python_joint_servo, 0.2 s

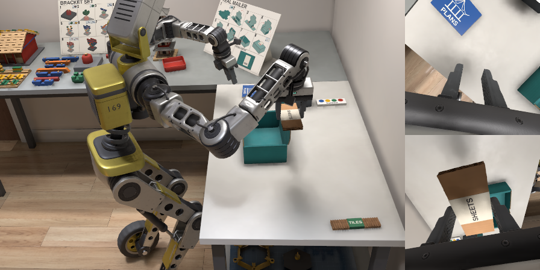R joints 98 81 -67 92 103 -113 132, 378 -443 285, 10 18 -98, -90 43 -1, 57. L joints 86 33 -82 107 74 -92 74, 463 100 133, 26 0 -97, 3 -100 1, 32. Torso joints 318. Base. Camera -275 -1372 1017, 30 76 -58, 90 -42 -8
right.servo_j([1.719, 1.410, -1.169, 1.604, 1.793, -1.978, 2.311])
right.gripper.move(0.057)
left.servo_j([1.494, 0.584, -1.438, 1.874, 1.285, -1.597, 1.298])
left.gripper.move(0.032)
torso.move(0.318)
base.move(0.000, 0.000, 0.000)

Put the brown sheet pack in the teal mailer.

right.servo_j([1.730, 1.429, -1.128, 1.808, 1.902, -1.978, 2.528])
right.gripper.move(0.055)
